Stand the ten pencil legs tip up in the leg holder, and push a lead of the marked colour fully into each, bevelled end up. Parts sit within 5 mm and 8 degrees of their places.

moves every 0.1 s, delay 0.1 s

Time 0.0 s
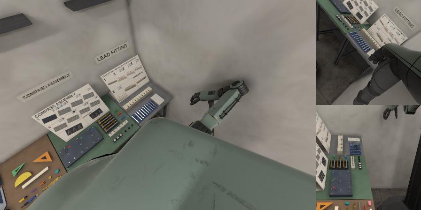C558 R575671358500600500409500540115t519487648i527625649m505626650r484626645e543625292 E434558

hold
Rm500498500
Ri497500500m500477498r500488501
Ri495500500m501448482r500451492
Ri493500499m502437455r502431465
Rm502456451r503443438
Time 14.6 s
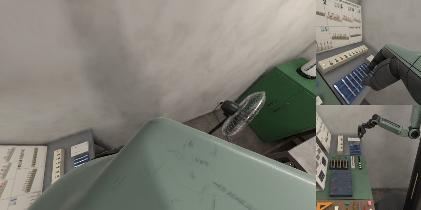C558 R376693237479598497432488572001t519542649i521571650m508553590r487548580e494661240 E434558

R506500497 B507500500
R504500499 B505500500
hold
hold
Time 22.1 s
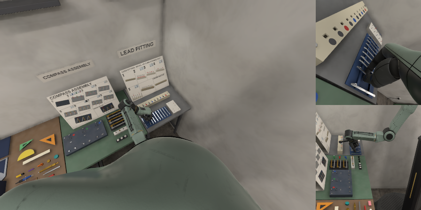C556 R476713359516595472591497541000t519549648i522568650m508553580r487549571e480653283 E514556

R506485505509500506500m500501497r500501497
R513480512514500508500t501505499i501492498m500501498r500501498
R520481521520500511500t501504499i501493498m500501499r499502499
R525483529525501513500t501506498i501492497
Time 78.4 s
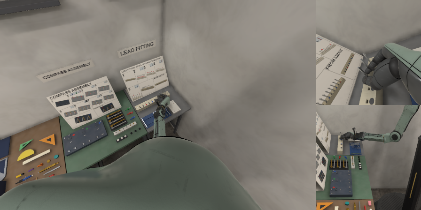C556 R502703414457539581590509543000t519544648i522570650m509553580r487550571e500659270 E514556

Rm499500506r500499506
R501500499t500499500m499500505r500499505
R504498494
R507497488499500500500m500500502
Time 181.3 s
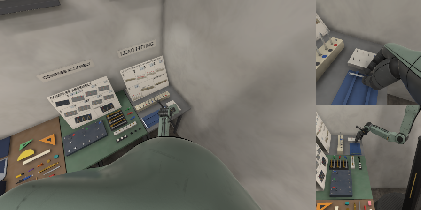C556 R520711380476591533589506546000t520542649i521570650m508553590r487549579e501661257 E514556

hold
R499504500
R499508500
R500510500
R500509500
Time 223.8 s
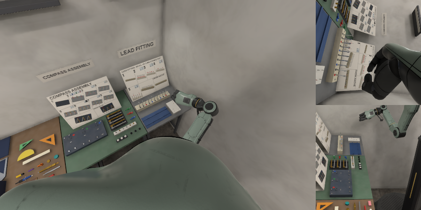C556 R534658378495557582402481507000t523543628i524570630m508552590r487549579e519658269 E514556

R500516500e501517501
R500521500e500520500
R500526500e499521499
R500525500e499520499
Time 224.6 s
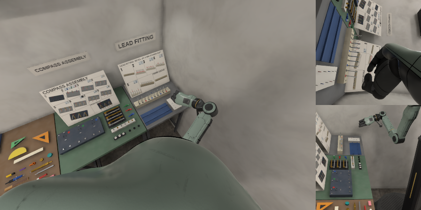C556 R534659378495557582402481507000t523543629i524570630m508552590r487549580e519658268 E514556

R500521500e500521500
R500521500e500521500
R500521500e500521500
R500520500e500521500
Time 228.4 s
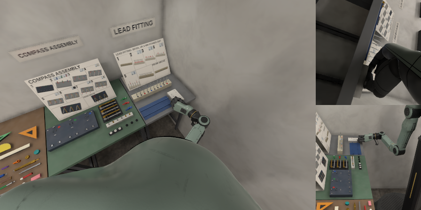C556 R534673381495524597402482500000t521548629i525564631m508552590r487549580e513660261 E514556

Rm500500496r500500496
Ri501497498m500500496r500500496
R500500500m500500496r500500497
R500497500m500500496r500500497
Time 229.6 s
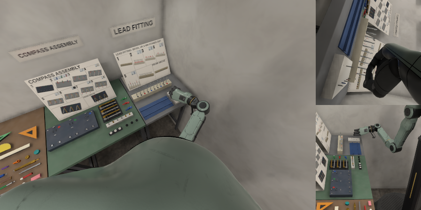C556 R529658395495541591402480503000t522549628i526562630m508553581r487550572e518657273 E514556

R483477546489500501500m500500499r500500499
R483477547489500501500m500501498r500501498
R482485544490500501500
R480496540491500500500
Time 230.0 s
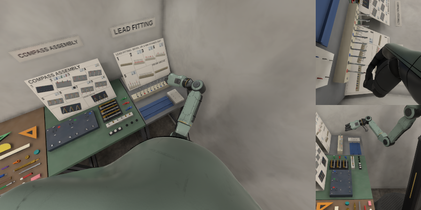C556 R522649415494556583402480507000t522549628i525562630m508553580r487550571e523647295 E514556

R484505529494500500500
R491508515497500500500m500499501r500499501
R496507505
hold
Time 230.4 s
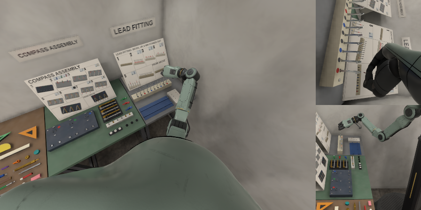C556 R515650428494564577402481509000t522549628i525562630m508553579r487550571e522638306 E514556

Rm500500499r500500499
Rt500502499m500501500r500501500
Rm500500501r500500501
R501501499
R501502499
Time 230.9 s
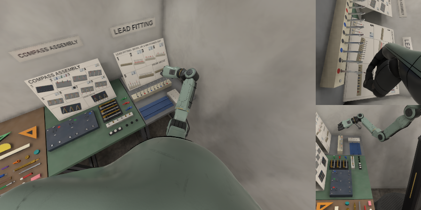C556 R515650428494564577402481509000t522549628i525562630m508553580r487550571e522639307 E514556

R501502499
R501502500
hold
R500501501
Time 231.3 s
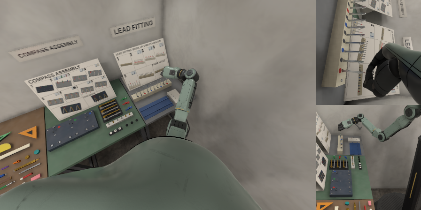C556 R515651428494564577402481509000t522549628i525562630m508553581r487550572e522639306 E514556

R499501500
R499501499
R499501497505500501500
R499501496513500502500
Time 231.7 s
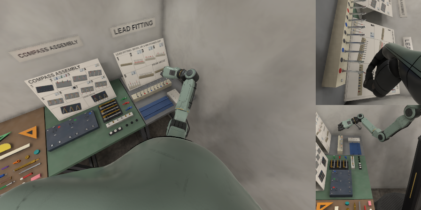C556 R515651428494564577402481509000t522549628i525562630m508553581r487550572e522639306 E514556

R500501496517500501500t501502499m500500501
R500501496518501501500m500501500
R500501496518501502500t501503499m500500499r500500499
R500501497519501502500m500500498
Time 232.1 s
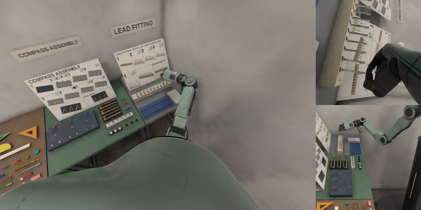C556 R515651427493545589403477504000t521549628i525563630m508553581r487550572e520645298 E514556

R501502497519501502500
R501502497518501502500t501503498
R501502497513501501500i500497498
Rm500500501
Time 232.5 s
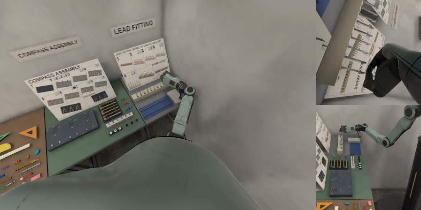C556 R515651426494519598404474499000t522549628i525563630m508553579r487550571e518649292 E514556

R500501500i500497499m500501500
Rt501502499i500498499m500500501
R500501500r500500501
Rm500500502
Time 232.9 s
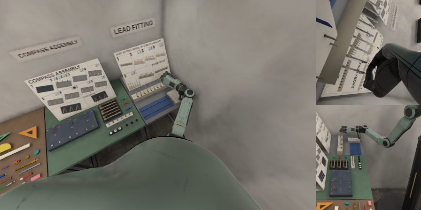C556 R515651426494514599404474498000t522549628i525562630m508553580r487550571e518650291 E514556

R499500500
hold
R499499500
R499499499
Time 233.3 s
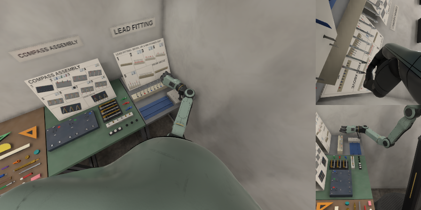C556 R515651426494515599404474498000t522549628i525562630m508553581r487550572e518650291 E514556

R498500499
R499500499
hold
hold
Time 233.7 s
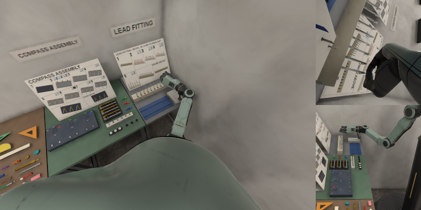C556 R514650425494514599404474498000t522549628i525562630m508553581r487550572e518650290 E514556

R500501501
R500502501t501503499i500497499m500500501r500500501
R501502501r500500502
R501502500t501503498m500499502
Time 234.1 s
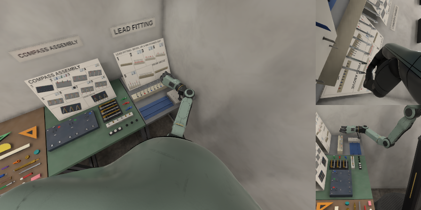C556 R514651426494514599404474498000t521549629i525562630m508553582r487550573e518650291 E514556

R500502500
Rt501502499i501498499m500500501
R499502501t500501500i500499500m500501499
Rt500499500i500501500
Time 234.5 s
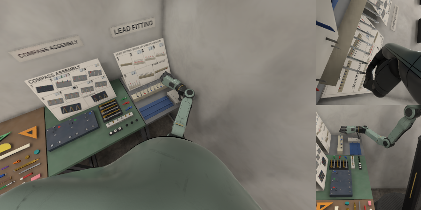C556 R514651426494515599404474498000t521549629i525562630m508552583r487550574e518650291 E514556

hold
Rt500499500i500501500
Rt500498500i499502500
Rt500496500i499504500m500500502r500499501
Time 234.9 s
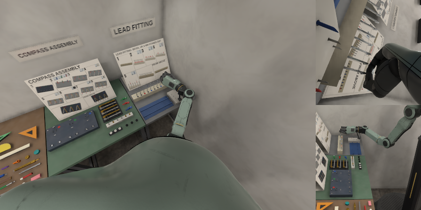C556 R514652426494515599404474498000t521548629i525563631m508553582r487550574e518650291 E514556

Rt501494500i499507500m500499504r500499503
Rt501496500m500499504r500499504
Rm500499504r500500504
R500499500m499500503
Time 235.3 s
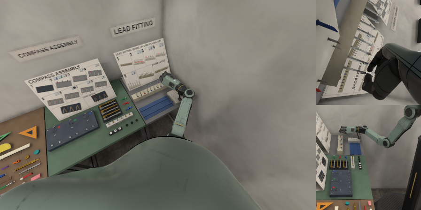C556 R514652426494515599404474498000t522542629i524570630m508552586r487549577e518650291 E514556

R500497500
R500495500
R500493500
R500492500m500500501
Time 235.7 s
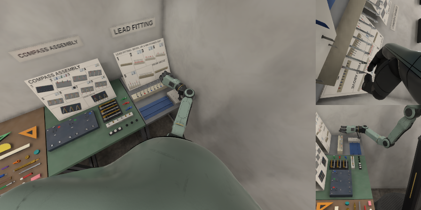C556 R514650426494515599404474498000t522542629i524571631m508552589r487549579e518650291 E514556

R500494500r500499501
R500497500
hold
hold
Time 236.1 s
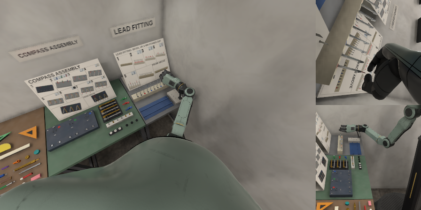C556 R514648426494515599404474498000t522542629i524571631m508552589r487548580e518650291 E514556

hold
R500499500496500501500t500503500i500497500
R500498500492501503500t500505500i501495500
R500497500486502504500i501495500
R500498501480503505500t500504500i501495500
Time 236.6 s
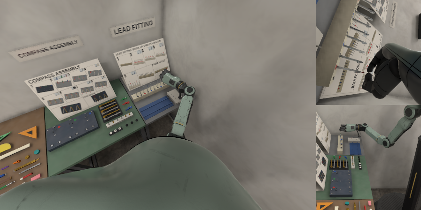C556 R514648426495523597404471501000t522546629i525568631m508552589r487548580e518649291 E514556

R501496502477503507500t500504500i500496500
R501496502476503507500t500499500i500499500
R500497501475503507500t501506496i501493496m500500498r500501498
R500497502473504508500t502515491i503485491m500500496r500500496
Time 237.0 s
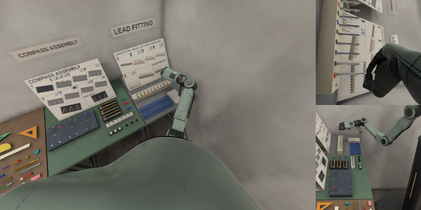C556 R515648426495554584408465517000t522548629i525564631m508552589r487548580e519646296 E514556

R501497503471504509500t504522486i505480485
R501497503470504509500t504522486i505480485m500500496r500500496
R501497503470504509500i505479485m500500496r500500497
R501497503470504509500m500500496r500500497
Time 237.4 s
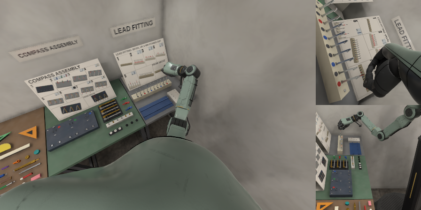C556 R515648426490584554414465538000t522550628i525562629m508552584r487548575e522637308 E514556

R501498502472504508500m500500496r500501497
R501499502475504507500m500500496r500501497
R501500502481503505500m500500496r500501497
R500504503489501503500m500501497r500501497
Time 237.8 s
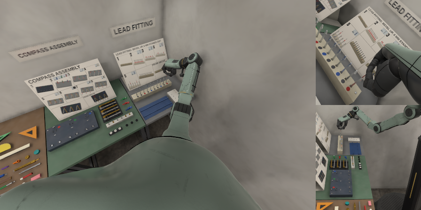C556 R515649425481597517421475555000t522549628i525562630m508552579r487549571e526622322 E514556

R499507502495500502500
R499505501m500502498r500501498
Rm500501499r500502499
hold
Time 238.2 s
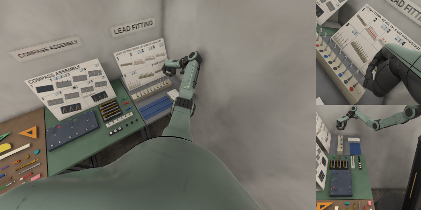C556 R515651425479597510421477557000t522549628i525562630m508554576r487551568e527616326 E514556

hold
R500501500
R500502501
R500502501
R500501500
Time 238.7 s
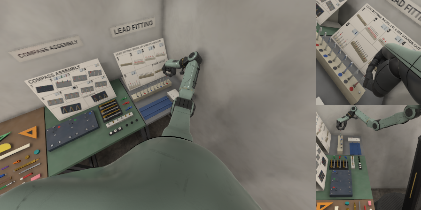C556 R515651426479597510421477557000t522549628i525562630m508554576r487552568e527616326 E514556

R501502500
R501503500
R500504500
R500506499
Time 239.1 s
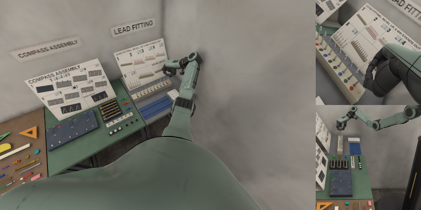C556 R515652426479597511421477557000t522549628i525562629m508554576r487552568e527616326 E514556

R499507499
R498508499t504522486
R497508499
R496508499499500499500
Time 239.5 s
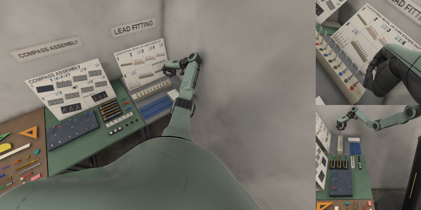C556 R515652426479597511422476557000t522549628i525562629m508554576r487552568e527617326 E514556

R496508499
R496508499
hold
hold
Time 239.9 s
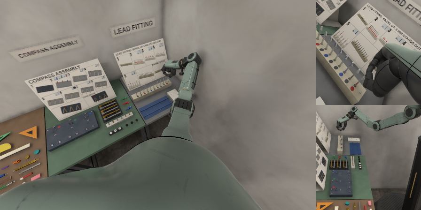C556 R514652426480597511421477557000t522549628i525562629m508554576r487552568e526618326 E514556

R497508499
R496509499
hold
hold
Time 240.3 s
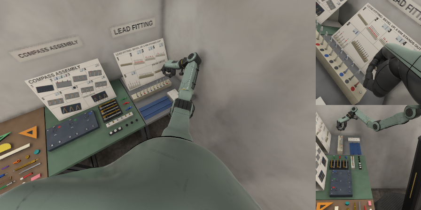C556 R514652425480597511421477557000t522549628i525562629m508554576r487552568e526618326 E514556

hold
hold
R496509500
hold
R496509500499500500500
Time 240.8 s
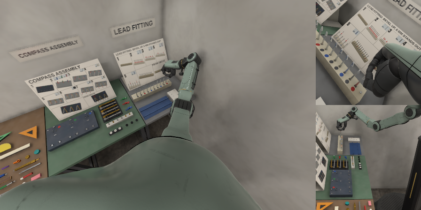C556 R514652425479597511422477557000t522549628i525562629m508554576r487552568e526618326 E514556

hold
hold
R496509500
hold
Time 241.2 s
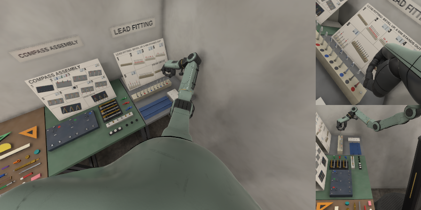C556 R514652425479597511422477558000t522549628i525562629m508554576r487552568e526618325 E514556

hold
R495509500
hold
hold
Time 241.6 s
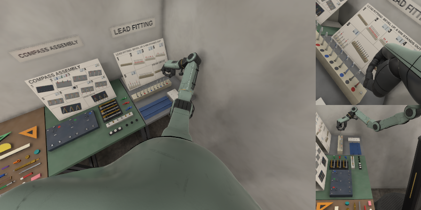C556 R513652425479597511422477558000t522549628i525562629m508554576r487552568e526618325 E514556

R496509500
hold
Rt504520488i504483489
Rt503517490i503485491m500500501r500499500
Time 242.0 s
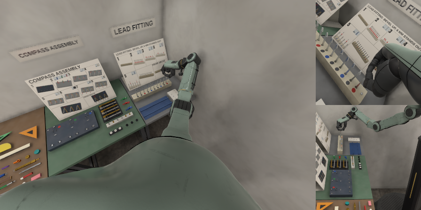C556 R513652425479597511422477558000t522549628i525562629m508554576r487552568e526619325 E514556

Rt503515492i503487493r500499501
R499510501t502512494i502490495m500499502r500499502
R499511501t502509495i502492496m500499503r500499503
R500512501t501506497i501495498m500499504r500499503
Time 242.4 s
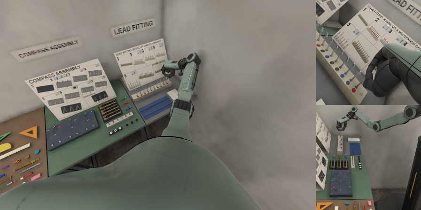C556 R513652425479597511422477557000t522549628i526562629m508553577r487551569e526619325 E514556

R500513501t501504498i500497499m500500504r500499503
R500513501t501505499i499496500m500500503r500499503
R500514501t501506499i500495500m500500502
Rt501506498i500495499
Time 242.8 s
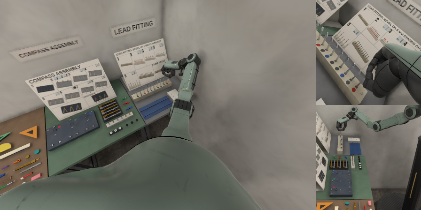C556 R513653425479597511422477557000t522549627i526562628m508553582r487549573e526619326 E514556

Rt501507498i500494499
Ri501493499
Rt502508497i501493498
R500513501t502509497
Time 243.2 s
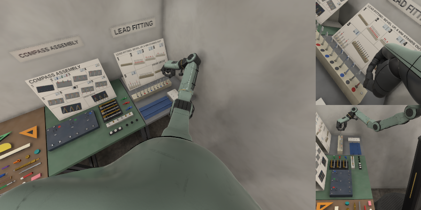C556 R513653425479597512422476557000t522549627i526562628m508553583r487549574e526619326 E514556

R500512501i502492498r500500499
R499511501t502510496i502491497
R499512501m500500499
R500512501t502510496i499491497
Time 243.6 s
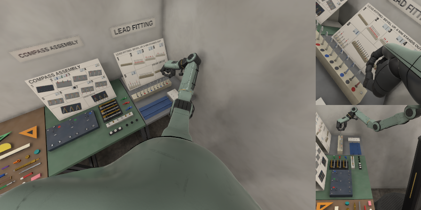C556 R513653425479597511422477558000t522549627i529561628m508553583r487549573e526619325 E514556

Rt502511495
R500512500t502511495m500500499r500501499
Rt502512495
Rt502512494m500500499
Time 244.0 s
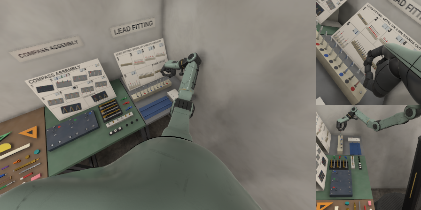C556 R514653426479597511422477557000t522550627i531559627m508553581r487550572e527618326 E514556

Rt502513494i496492497r500500499
Rt503513494m500500499
Ri498490495
R500513501t504514493i500487493
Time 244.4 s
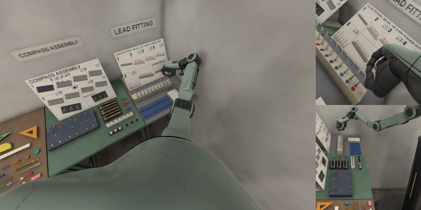C556 R514652426479597511422477557000t520550627i527561628m508553580r487550571e527618326 E514556

Rt505514493m500500499r500500499
R500513502t506515492i503486492
Ri502485492
Rt506516492m500500499r500501499
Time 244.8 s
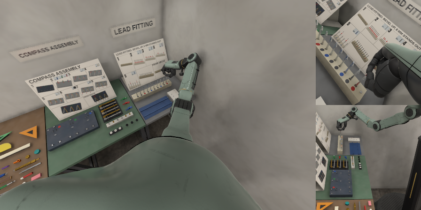C556 R514653426479597511422477557000t519550627i526562629m508553579r487550570e527618326 E514556

Rt506517491i503484491
Rm500501499
Rt506518490i503484490
R499511501i503483490r500500499
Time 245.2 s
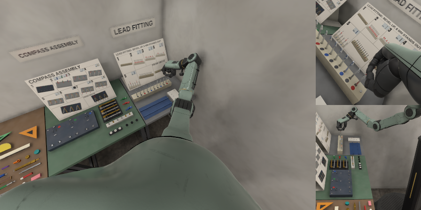C556 R514653426479597511422477558000t519550627i526562629m508553578r487551570e527618326 E514556

Rt506519489i503483489m500500499
R499510501i504482489
Ri504482488m500500499
Rt507520488
Ri504482488m500500499r499501499
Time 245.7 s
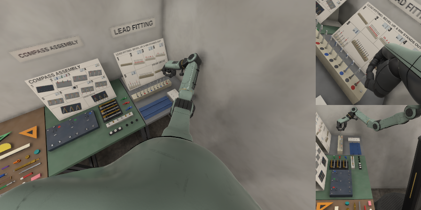C556 R515653426479597511422477558000t519550627i526562629m508554577r487551569e527617326 E514556

R499509501t507518490i504483490
Rt506516492i503486492
R498507500t505513493i502488493m500500501r500499501
R497505500t505513494i502489494m500500502r501499502
R497504500t505513493i502488493m500500503
